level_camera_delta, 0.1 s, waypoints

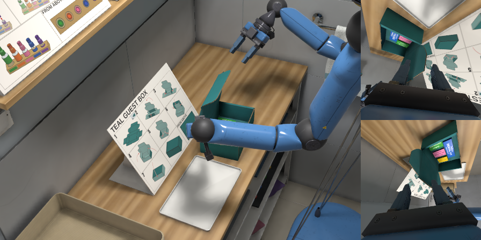R 165 1026 1533, -64 70 -31, 64 27 -72, 54. L 2 1118 1223, -5 66 75, -100 1 -7, 54. Base. Camera 1309, -4 66 75, 100 6 0

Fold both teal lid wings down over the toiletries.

R492550534470496488500 L501500500499499500500 B500500500
